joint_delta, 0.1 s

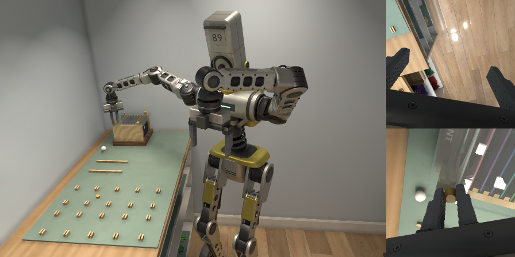R joints 62 111 -89 57 -68 74 64, 114 -753 164, 0 -1 -100, -86 50 0, 17. L joints 134 26 -122 67 -51 98 -147, 500 197 431, 0 0 -100, 0 100 0, 110. Torso joints 448. Base. Camera 1169 655 860, -72 -56 -41, -60 80 -4

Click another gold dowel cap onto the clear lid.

R501498496499502497499484
